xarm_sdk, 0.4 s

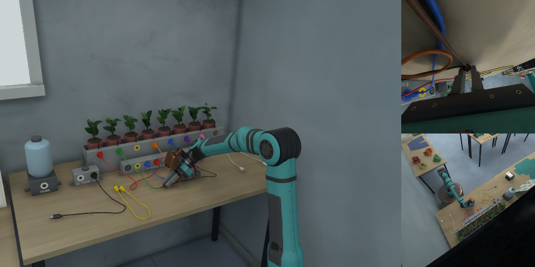R 727 69 20, 13 76 -64, -99 17 0, 14. Camera -440 917 910, 68 -61 -40, -65 -76 5
arm.set_servo_cartesian([727.0, 69.1, 20.2, 179.9, 50.3, -99.8])
arm.set_gripper_position(110)

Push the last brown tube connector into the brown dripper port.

arm.set_servo_cartesian([724.1, 18.6, 79.9, 179.8, 50.2, -102.9])
arm.set_gripper_position(2)
